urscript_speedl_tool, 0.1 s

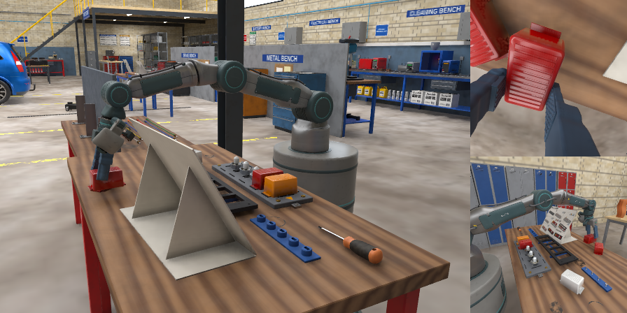R -396 362 1133, -20 97 -11, 53 1 -85, 54. Base. Camera 1301, 0 25 97, 100 -1 0

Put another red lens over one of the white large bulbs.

speedl(in_tool([0.065, -0.196, -0.116, 0.00, 0.00, 0.00]), a=5)
rq_move(122)
set_base([0.000, 0.000, 0.00])
